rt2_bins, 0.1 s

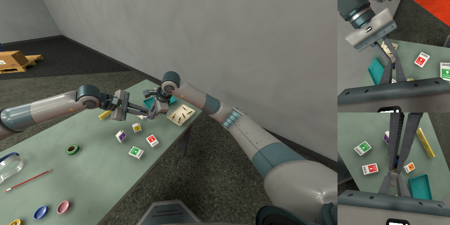R 581 61 143, 19 40 -90, 95 16 27, 21. L 566 87 182, 31 -67 -68, -85 12 -51, 11. Camera 137 -4 611, 70 -5 -71, -7 -100 0

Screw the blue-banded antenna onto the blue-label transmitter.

0 128 128 128 128 128 128 253 128 128 128 128 128 128 255
